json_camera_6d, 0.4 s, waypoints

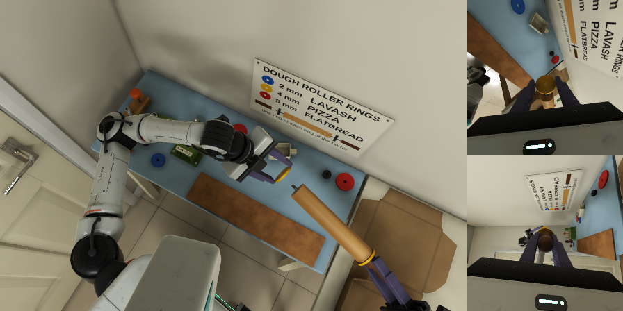R 357 276 872, -53 -83 16, -24 33 92, 33. L 118 39 895, 58 30 75, 66 -72 -23, 54. Base. Camera 1130, 0 -35 -94
{"right": {"position": [0.357, 0.276, 0.872], "rotation": [0.813, -0.450, 0.370, -0.236, 0.326, 0.915], "gripper": 0.033}, "left": {"position": [0.118, 0.039, 0.895], "rotation": [-0.472, -0.631, 0.616, 0.660, -0.716, -0.227], "gripper": 0.054}, "base": [0.000, 0.000, 0.000]}

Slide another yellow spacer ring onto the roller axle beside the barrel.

{"right": {"position": [0.356, 0.275, 0.870], "rotation": [0.812, -0.450, 0.373, -0.247, 0.314, 0.917], "gripper": 0.000}, "left": {"position": [0.125, 0.051, 0.888], "rotation": [-0.474, -0.638, 0.607, 0.665, -0.711, -0.228], "gripper": 0.044}, "base": [0.000, 0.000, 0.000]}
